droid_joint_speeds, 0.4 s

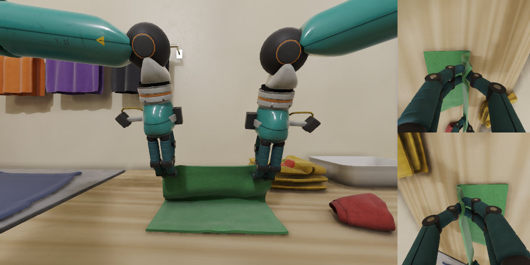R joints 129 60 -95 111 79 -68 -97, 563 -89 869, 39 5 -92, -92 1 -39, 0, tips 0 -8 146, 12 4 147, -12 4 147. L joints 117 64 -79 116 -104 79 83, 542 109 878, 39 -4 -92, 92 3 38, 0, tips 0 10 147, 12 -6 148, -12 -7 147. Torso joints 362. Base. Head 6 0. Camera 182 9 956, 100 10 0, 10 -100 0

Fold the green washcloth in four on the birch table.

[-0.03, 0.02, -0.04, 0.23, -0.27, -0.01, 0.26, 1.00, 0.000, 0.000, 0.000, 0.000, 0.000, 0.000, 0.000, 0.000, 0.000, -0.07, 0.03, -0.04, 0.25, -0.24, 0.00, 0.24, 1.00, 0.000, 0.000, 0.000, 0.000, 0.000, 0.000, 0.000, 0.000, 0.000, 0.000, 0.000, 0.000, 0.000, 0.00, 0.00]
